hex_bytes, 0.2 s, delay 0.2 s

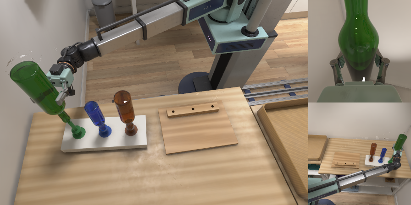R -353 513 331, -10 -14 -99, 99 0 -10, 72. Camera 854, -1 85 53, 100 1 0

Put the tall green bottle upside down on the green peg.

9638077D88008008005B4
